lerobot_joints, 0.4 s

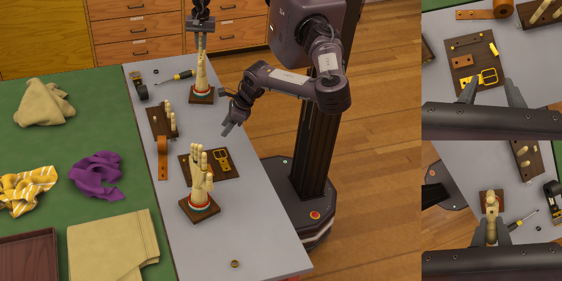R joints 136 40 -121 126 -70 27 102, 386 -152 275, 0 0 -100, 94 -35 0, 15. L joints 102 74 -119 139 -56 -27 -52, 391 206 144, 41 -14 -90, -33 -95 0, 46. Torso joints 740. Camera 808 1482 1295, -20 -71 -67, -96 27 1
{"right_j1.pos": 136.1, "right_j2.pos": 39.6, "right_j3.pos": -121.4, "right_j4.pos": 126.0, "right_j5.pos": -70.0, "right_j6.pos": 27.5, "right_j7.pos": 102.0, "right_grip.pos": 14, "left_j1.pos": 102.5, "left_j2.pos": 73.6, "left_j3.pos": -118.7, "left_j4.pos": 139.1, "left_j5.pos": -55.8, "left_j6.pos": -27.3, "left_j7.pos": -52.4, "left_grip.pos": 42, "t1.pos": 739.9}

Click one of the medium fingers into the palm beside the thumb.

{"right_j1.pos": 135.9, "right_j2.pos": 39.4, "right_j3.pos": -121.4, "right_j4.pos": 125.9, "right_j5.pos": -69.9, "right_j6.pos": 27.4, "right_j7.pos": 102.0, "right_grip.pos": 0, "left_j1.pos": 102.5, "left_j2.pos": 73.6, "left_j3.pos": -118.7, "left_j4.pos": 139.1, "left_j5.pos": -55.8, "left_j6.pos": -27.3, "left_j7.pos": -52.4, "left_grip.pos": 42, "t1.pos": 739.9}
